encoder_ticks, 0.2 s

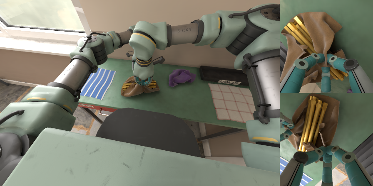R joints 105 7 -96 108 -116 99 64, 415 51 869, 14 1 -99, -98 -12 -14, 0, tips 0 -7 147, 7 3 149, -2 4 148. L joints 88 11 -93 49 -119 132 -2, 538 96 798, -45 -5 -89, 88 11 -46, 0, tips 0 6 147, 7 -6 148, -7 -5 147. Torso joints 223. Base. Head 10 56. Camera 97 13 1247, 55 10 -83, 17 -99 0
3237,2124,961,3281,724,3179,2775,0,0,-7,147,7,3,149,-2,4,148,3045,2171,991,2606,694,3555,2029,0,0,6,147,7,-6,148,-7,-5,147,223,0,0,2048,2161,2684

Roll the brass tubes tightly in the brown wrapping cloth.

3196,2127,955,3310,727,3172,2803,52,0,25,123,-34,-19,108,34,-19,108,3045,2170,990,2606,694,3555,2029,45,0,-25,124,-30,18,111,27,16,113,223,0,0,2048,2160,2684
